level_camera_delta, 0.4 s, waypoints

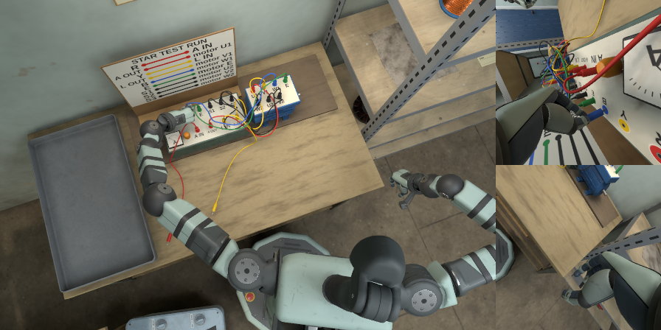R 498 1296 231, 13 94 -30, -40 33 86, 17, tips 13 18 104, 13 60 105, 5 36 63, -8 34 56. L -222 1310 525, -4 69 73, -100 0 -5, 0, tips 13 -34 104, 14 -43 105, 6 -37 56, -8 -35 50. Base. Camera 2268, 0 97 24, 100 0 0

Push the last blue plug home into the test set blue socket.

R500500500500500500501t500500500i500500500m501500500r500500500 L500501501500500500509t500510501i499487501m500500506r500501506 B500500500
